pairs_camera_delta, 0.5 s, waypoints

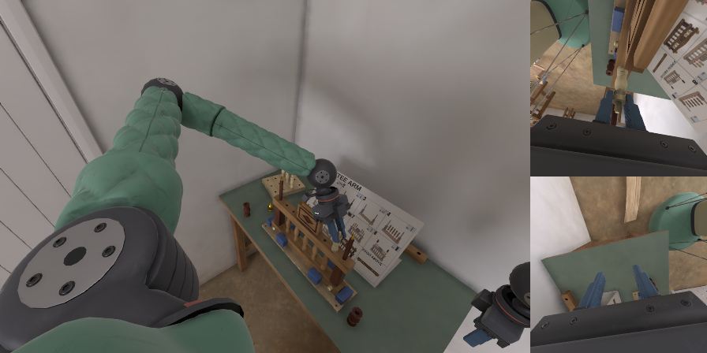R 488 357 505, 1 79 62, -82 36 -45, 50. L 230 186 680, 31 93 18, 82 -36 45, 21. Base. Camera 837, -1 -79 -61

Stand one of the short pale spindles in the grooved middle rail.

R: position x=+0 y=+0 z=+0 | L: position x=-1 y=+0 z=+1 rotation rx=-0.1 ry=+0.0 rz=+0.0 grip=+15 | base forward=+0 left=+0 turn_left=+0.0
